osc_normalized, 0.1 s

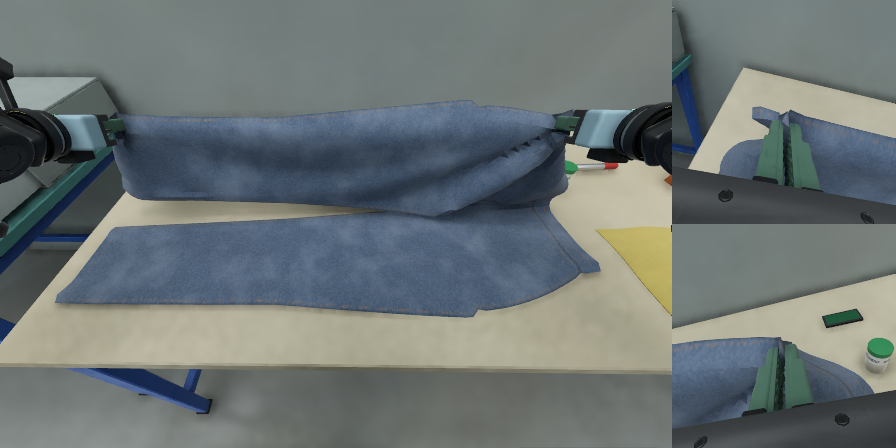R 638 -402 238, 92 -2 -38, -2 -100 -1, 5. L 663 410 222, 93 -1 -37, -1 -100 0, 4. Base. Head 0 48. Camera 203 0 460, 67 0 -74, 0 -100 0

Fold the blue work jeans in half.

[0.000, 0.000, 0.000, 0.000, 0.000, 0.000, 1.00, 0.000, 0.000, 0.000, 0.000, 0.000, 0.000, 1.00, 0.000, 0.000, 0.000, 0.000, 0.000]
